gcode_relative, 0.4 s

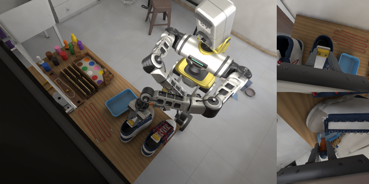R 366 -64 892, 31 -68 -66, 91 0 42, 21. L 564 -93 962, 45 -5 -89, -12 -99 0, 35. Base. Camera 820 93 1859, -41 -27 -87, -62 78 5

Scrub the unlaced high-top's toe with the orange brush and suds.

T1 G91 G1 X-3.2 Y5.2 Z6.3 A0.4 B0.2 C0.4 S0.0
T2 G91 G1 X0.0 Y0.0 Z0.0 A0.0 B0.0 C0.0 S0.2
